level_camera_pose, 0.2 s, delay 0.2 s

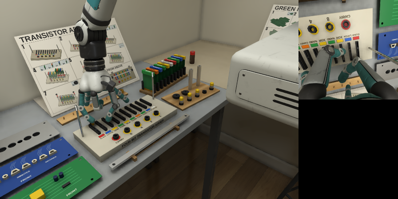R -167 389 572, 1 98 -21, -95 7 30, 96, tips 0 -24 147, -21 7 99, 16 22 148, -69 95 129, -117 -38 125. Base. Camera 441, -2 50 86, 100 4 0
R458597393501598479405507530096t500500500i500500500m500500500r500500500l500500500 B500500500

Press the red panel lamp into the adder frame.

R459590392501598479405507530095i501500494m499499500l505501504
